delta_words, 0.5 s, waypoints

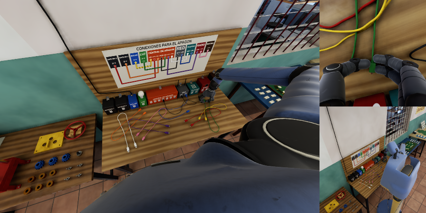R 465 884 696, 0 100 4, -99 -1 12, 7, tips 0 -17 157, 15 10 159, -15 16 160. Base. Head -20 54. Camera 885, 0 81 58, 100 0 0

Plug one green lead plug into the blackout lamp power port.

R left 3 up 44 near 2 tipaway 0 close 7t500510496i500493498m500491496 B500500500
